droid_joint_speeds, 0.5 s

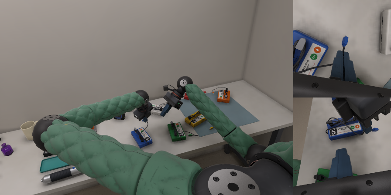R joints 37 -2 -22 86 56 -102 122, 813 128 135, -12 68 -72, 98 18 0, 0. L joints 84 44 -103 95 73 -58 -94, 873 222 74, 29 -12 -95, 45 -86 24, 0. Torso joints 733. Camera -66 406 845, 82 -18 -54, -26 -96 -8

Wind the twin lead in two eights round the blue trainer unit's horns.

[0.11, 0.27, -0.10, 0.06, 0.31, 0.04, 0.09, 1.00, -0.05, -0.01, -0.08, 0.34, -0.43, -0.02, 0.43, 1.00, -0.003]
